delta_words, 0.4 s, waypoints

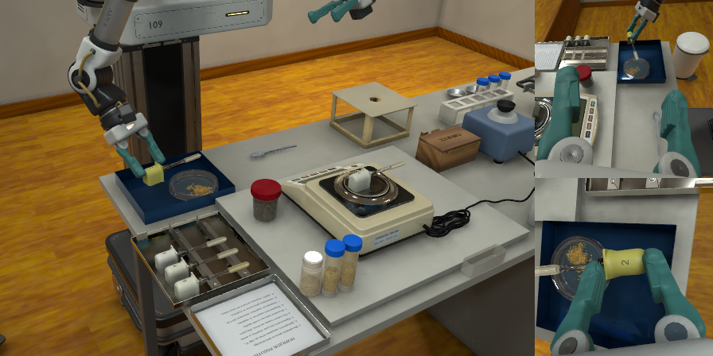R -208 561 938, 54 78 -30, -63 15 -76, 33. L 127 322 1135, -76 38 -53, -43 30 85, 72. Camera 657, 2 53 85, 100 -3 0

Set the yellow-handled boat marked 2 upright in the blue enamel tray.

R left 14 down 17 away 69 ccw 3 close 6 L right 0 tipaway 0
